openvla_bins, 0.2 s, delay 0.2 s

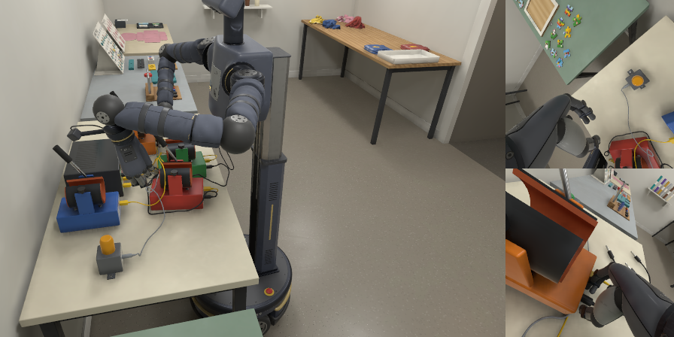R -453 -125 1845, -14 91 40, -21 -42 88, 28, tips 14 23 124, 21 67 125, 7 65 124, -10 41 61, -22 40 55. L -323 13 1069, -1 28 96, -37 -89 26, 29, tips 15 -25 124, 23 -68 126, 6 -69 125, -10 -40 66, -22 -39 59. Base. Camera 1711, 4 -85 -52

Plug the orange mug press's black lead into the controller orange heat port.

130 115 125 128 131 130 75 128 128 128 128 128 128 128 128 128 128 128 129 129 128 129 128 128 128 128 128 128 77 128 128 128 128 128 128 128 128 128 128 128 128 128 128 128 128 128 128
